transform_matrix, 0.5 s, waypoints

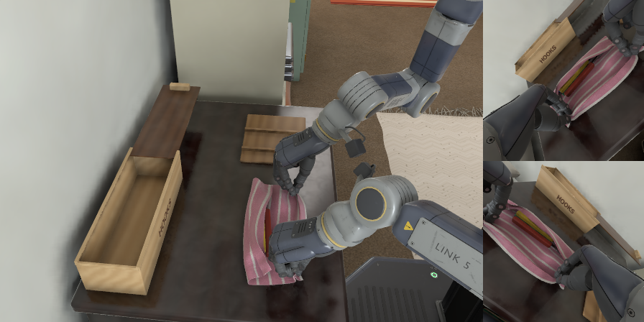R 400 5 16, -2 0 -100, 99 11 -2, 0, tips 16 41 126, 24 46 124, 8 51 126, -10 42 56, -22 42 51. L 397 204 15, -2 1 -100, -98 20 3, 0, tips 15 -39 126, 24 -51 125, 7 -51 126, -10 -43 56, -22 -42 51. Base. Camera 443 651 626, 7 -76 -64, -100 -10 0
right matrix: -0.111 0.994 -0.016 0.400 0.994 0.111 0.002 0.005 0.004 -0.015 -1.000 0.016; gripper: 0.000; thumb: 0.016 0.041 0.126; index: 0.024 0.046 0.124; middle: 0.008 0.051 0.126; ring: -0.010 0.042 0.056; little: -0.022 0.042 0.051
left matrix: -0.204 -0.979 -0.024 0.397 -0.979 0.204 0.008 0.204 -0.003 0.025 -1.000 0.015; gripper: 0.000; thumb: 0.015 -0.039 0.126; index: 0.024 -0.051 0.125; middle: 0.007 -0.051 0.126; ring: -0.010 -0.043 0.056; little: -0.022 -0.042 0.051
base: 0.000 0.000 0.000

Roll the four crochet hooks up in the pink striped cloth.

right matrix: -0.110 0.993 -0.042 0.408 0.994 0.110 -0.001 0.007 0.004 -0.042 -0.999 0.026; thumb: 0.017 0.060 0.119; index: 0.021 0.040 0.122; middle: 0.006 0.041 0.121; ring: -0.011 0.042 0.056; little: -0.021 0.041 0.051
left matrix: -0.203 -0.978 -0.042 0.403 -0.979 0.203 0.004 0.202 0.004 0.042 -0.999 0.025; thumb: 0.017 -0.058 0.119; index: 0.022 -0.045 0.123; middle: 0.006 -0.041 0.122
